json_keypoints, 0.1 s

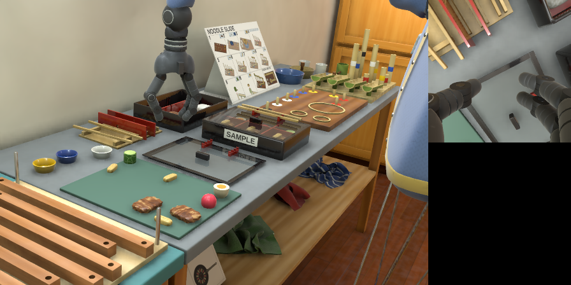R 743 -136 101, 0 -1 -100, -70 -72 0, 52, tips 0 -38 176, 15 36 178, -15 36 178. Camera 197 1080 520, 30 -89 -35, -93 -35 8
{"arm": {"points": [743.1, -134.8, 221.0, 768.4, -109.9, 100.9, 718.5, -161.2, 101.1], "thumb": [0.0, -37.8, 176.1], "index": [15.2, 36.2, 178.0], "middle": [-15.2, 36.4, 177.9]}}

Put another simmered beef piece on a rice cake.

{"arm": {"points": [722.3, -70.6, 220.4, 751.9, -49.7, 100.5, 692.7, -90.7, 100.3], "thumb": [0.0, -38.0, 176.1], "index": [15.2, 36.4, 177.9], "middle": [-15.2, 37.0, 177.8]}}
